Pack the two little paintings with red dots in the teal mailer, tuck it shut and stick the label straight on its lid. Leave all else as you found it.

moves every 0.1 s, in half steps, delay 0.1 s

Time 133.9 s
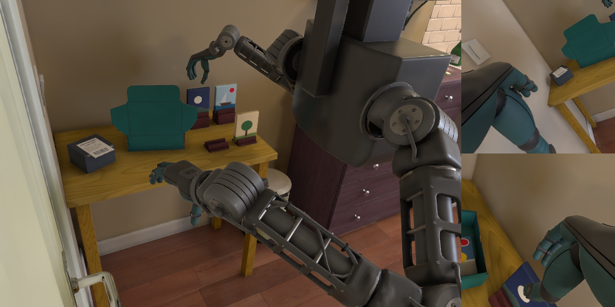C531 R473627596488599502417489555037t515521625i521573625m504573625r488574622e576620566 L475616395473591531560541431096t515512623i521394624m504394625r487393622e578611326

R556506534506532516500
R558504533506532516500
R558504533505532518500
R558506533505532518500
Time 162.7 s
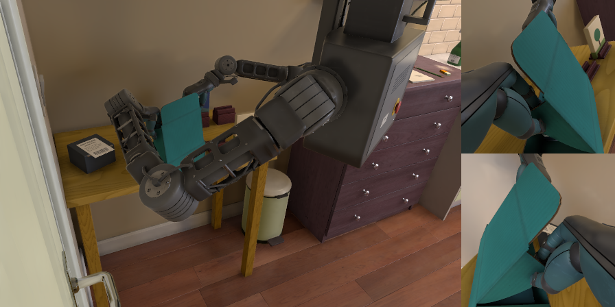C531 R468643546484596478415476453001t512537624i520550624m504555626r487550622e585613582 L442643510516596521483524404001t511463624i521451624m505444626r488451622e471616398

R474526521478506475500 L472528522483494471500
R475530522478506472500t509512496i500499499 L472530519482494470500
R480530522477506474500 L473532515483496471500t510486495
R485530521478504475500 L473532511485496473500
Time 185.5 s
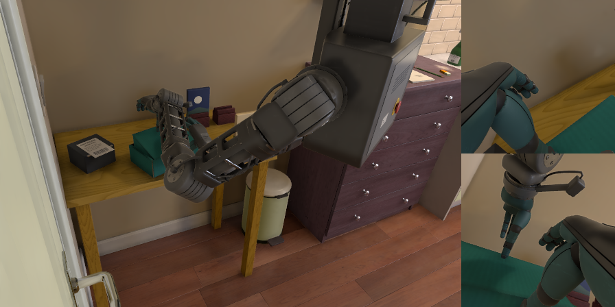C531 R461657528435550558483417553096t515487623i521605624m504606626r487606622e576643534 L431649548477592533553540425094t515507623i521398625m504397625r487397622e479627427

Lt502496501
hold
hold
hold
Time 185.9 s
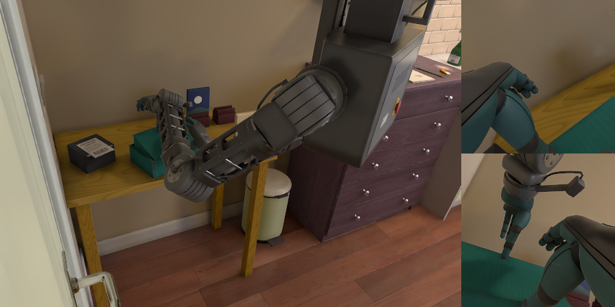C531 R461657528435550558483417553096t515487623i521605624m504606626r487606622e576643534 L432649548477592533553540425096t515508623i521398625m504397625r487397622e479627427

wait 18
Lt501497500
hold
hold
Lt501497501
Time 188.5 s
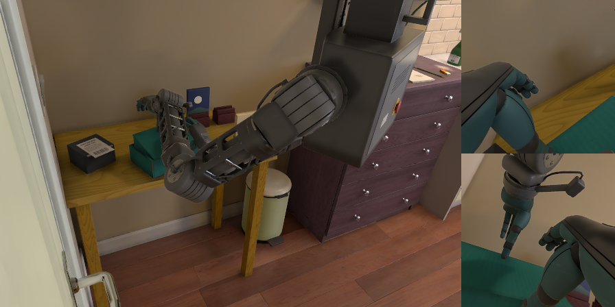C531 R462657528435550558483417553096t515487623i521605624m504606626r487606622e576643534 L431649548477592533553540426096t515508623i521398625m504397625r487397622e479627427

hold
hold
hold
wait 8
Lt501497500
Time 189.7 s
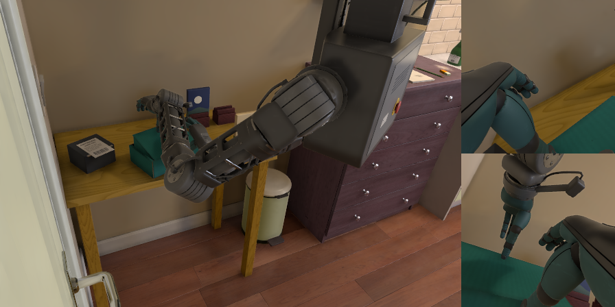C531 R462657528435550558483417553096t515487623i521605624m504606626r487606622e576643534 L431649548477592533553540425095t515507624i521398625m504397625r487397622e479627427

hold
hold
hold
Lt502498501
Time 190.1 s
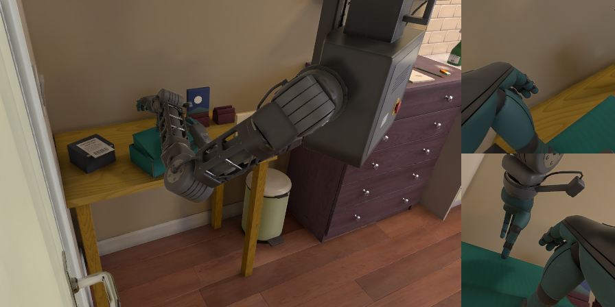C531 R462657528435550558483417553096t515487623i521605624m504606626r487606622e576643534 L431649548477592533553540425093t515506623i521398625m504397625r487397622e479627427

hold
hold
hold
L499510502t502497500
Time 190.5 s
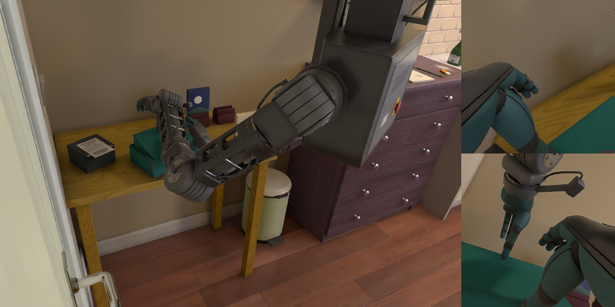C531 R462657528435550558483417553096t515487623i521605624m504606626r487606622e576643534 L431649548477592533553540426095t515507623i521398625m504397625r487397622e479627427

L497518505
L497522505
L498518503
hold
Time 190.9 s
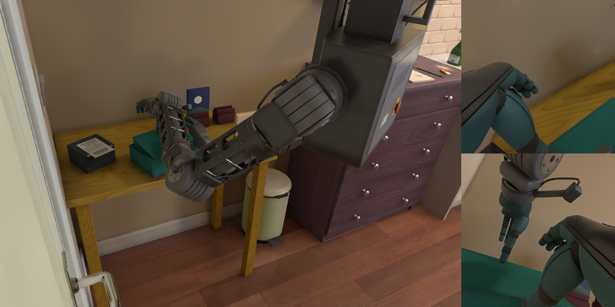C531 R462657528435550558483417553096t515487623i521605624m504606626r487606622e576643534 L431652549477592533553540425094t516506623i521398625m504397625r487397622e479627428

hold
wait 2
L499512502
L498518503
L498520503t500498500
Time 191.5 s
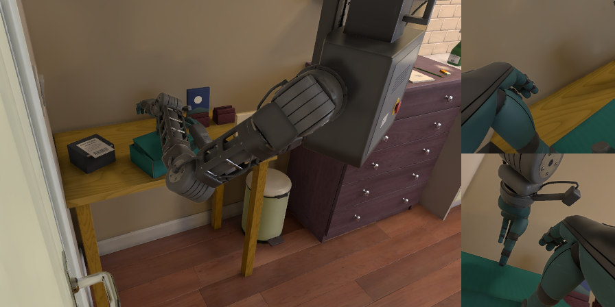C531 R461657528435550558483417553096t515487623i521605624m504606626r487606622e576643534 L431653549477592533553540426094t517507623i521398625m504397625r487397622e480628428

L499518502
hold
L500508500
L500508500
hold
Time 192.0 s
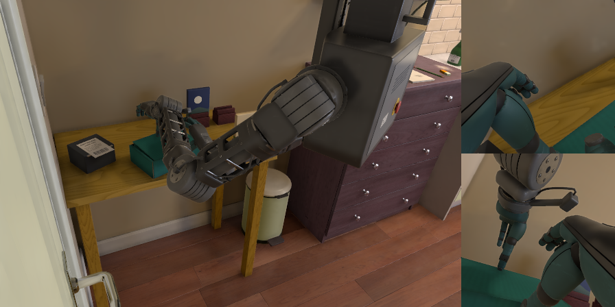C531 R461657528435550558483417553096t515487623i521605624m504606626r487606622e576643534 L430655550477592533553540426094t517506623i521398625m504397625r487397622e480628429

hold
L500512500t499499501
L500516500
L500522500
L499528497
L499530497
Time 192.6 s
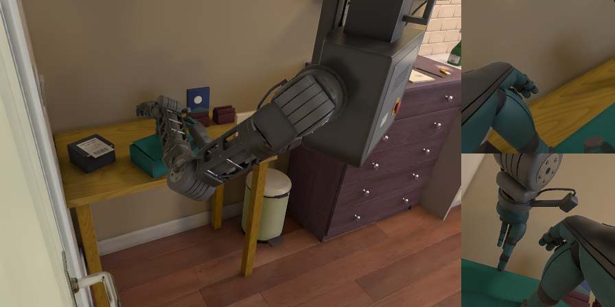C531 R461657528435550558483417553096t515487623i521605624m504606626r487606622e576643534 L430655550477592533553540425095t516507623i521398625m504397625r487397622e480628429

hold
R503500499t500501500
Lt500496500
hold
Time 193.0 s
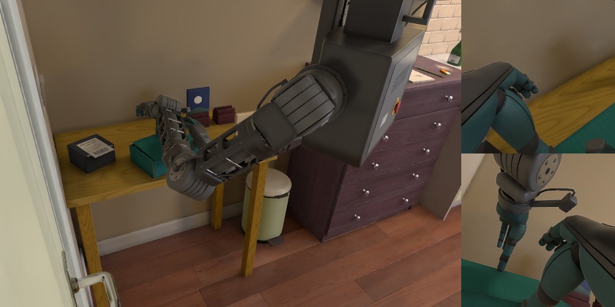C531 R461657528435550558483417553096t515487623i521605624m504606626r487606622e576643534 L430655550478592532553539425095t516507623i521398625m504397625r487397622e480628429

Lt500497500
L501514496
L502494497
L502486497
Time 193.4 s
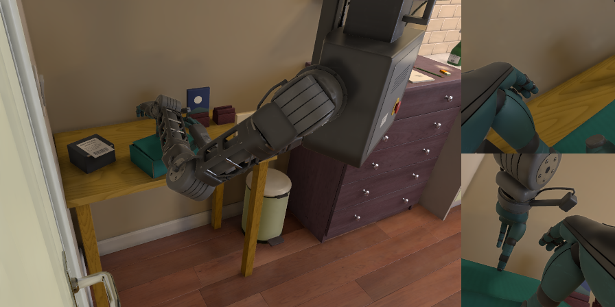C531 R461657528435550558483417553096t515488623i521605624m504606626r487606622e576643534 L430655550478592531554538425093t516505623i521398625m504397625r487397622e480628429

L501486498t499501501
Lt499503501
Lt499504501
L500500500500500500500
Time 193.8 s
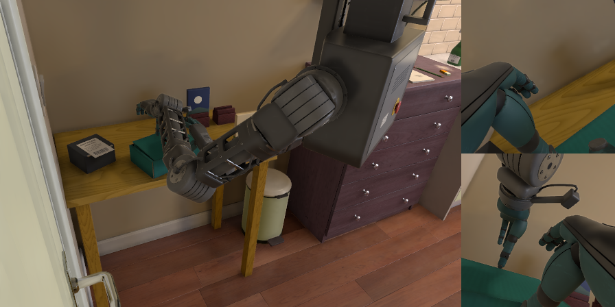C531 R462656528435550558483417553096t515488623i521605624m504606626r487606622e576643534 L431653550476591533553541426095t515507624i521398625m504397625r487397622e480628428

hold
hold
hold
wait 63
R497496498499486497500t500503501i500497501m500497499r500496500 L489462488t500494500i500506500m500507500r500505500
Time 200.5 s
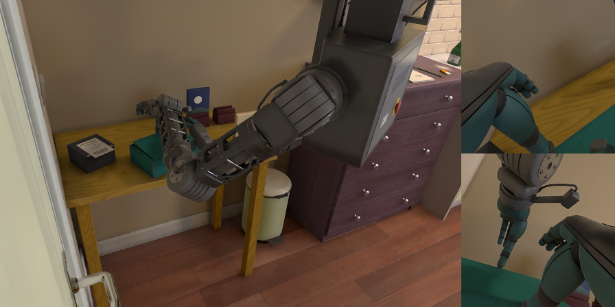C531 R462657528435550558483417553096t515488623i521605624m504606626r487606622e576643534 L431653550476591533553541426096t515509624i521398625m504397625r487397622e480628428

R495492497500470493500 L476426471t500488500i500513500m500513500r500511500
R494488498500464493500t500503501m500497500 L465424449500502500500i500512500m500513500r500511500e461466451
R492488497500464493500 L461444429500506500500i500512500m500513501r500511500
R492490494500464493500 L458456413500506500500t500495499i500512500m500512501r500511500
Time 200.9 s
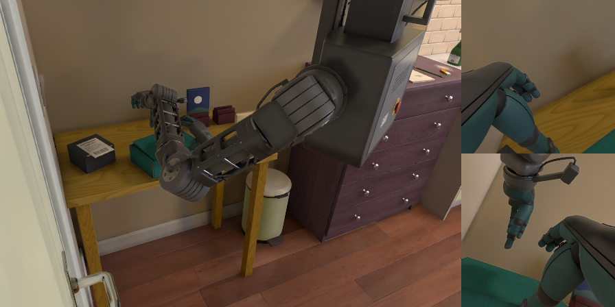C531 R460655527428552546471418548096t515491624i521603625m504603625r487602622e580642541 L426642544476591533553541425074t515498626i521410625m504408625r487406622e475624423

R492490494500464493500 L456460409500506500500t500489500i500512500m500512500r500511500
R492488497500464493500e515476559 L457462412500506500500t500488500i500512500m500512500r500512500
R491488499498466492500e510472556 L459464418500506500500t500490500i500505500m500507500r500512500
R482486505495474487500e499474543 L475478448t500490500i500505500m500505500r500505500
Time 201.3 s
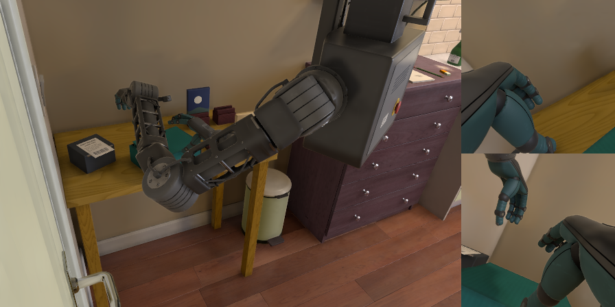C531 R458653525422557526454420538096t515491624i521602625m504602625r487602622e585639554 L417633525477591534549541423049t515488625i521424625m504423625r487420622e470617405

R474486513489484480500e487474532 Lt500498500m500501500r500505500
R468488522487492476500 Lt501487497i500511498m500506498
R466494525485496473500 Lt500498500i500501500m500501500
R469506520485498475500 Lt501487498i500506499m500504499
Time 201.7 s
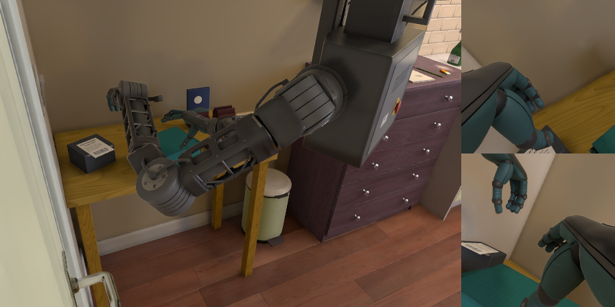C531 R454651527427568511439429536096t515491624i521602625m504602625r487602622e583633561 L414630518478591535548541422034t515479624i521431625m504429625r487428622e469613400

R477518516488500479500 L498500499t499501501i500496501m499500501
R486526510490502486500 Lt500494499i500503500m500502500
R495524504 Lt499505501i500496501m500499501
R506512495502500501500 Li500498500m500499500
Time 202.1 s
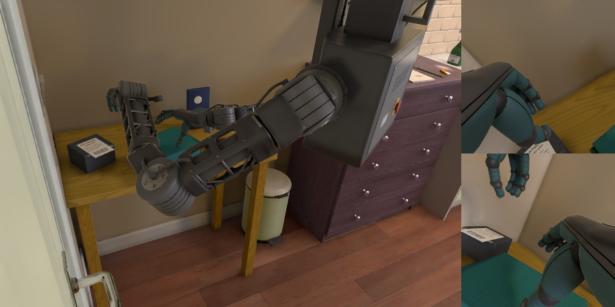C531 R449654530439579504429443541096t515491624i521602625m504602625r487602622e577630562 L414630518478591535548541422026t515473624i521432625m504431625r487429622e469613400

R515508489505500506500
R520504482508500513500
R525500478510500517500t500496499e522516493
R529500476511500520500t500495499e523516492
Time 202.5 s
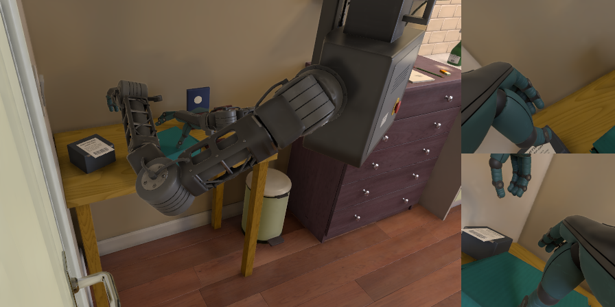C531 R451654528436576505431439540092t515495625i521602625m504602625r487602622e580632561 L414630518478591535548541422031t515476624i521430625m504430625r487429622e469613400

R529502476511500520500t501494499
R527502475511500520500t501494498
R524502475511500520500t500499500
R521502480509500516500t500502501
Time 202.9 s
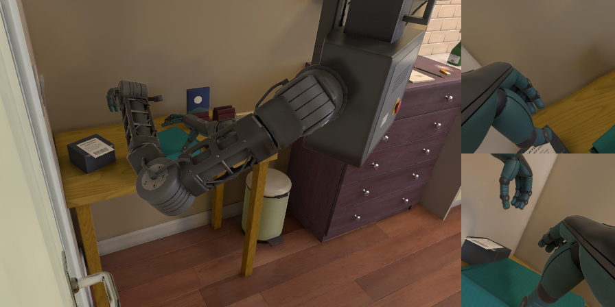C531 R456654523426566511440428534096t515489623i521602625m504602625r487602622e585635559 L414630518478591535548541422031t515476624i521430625m504430625r487429622e469613400

R517504485508500513500
R512504489505500511500
R507502493504500508500
hold
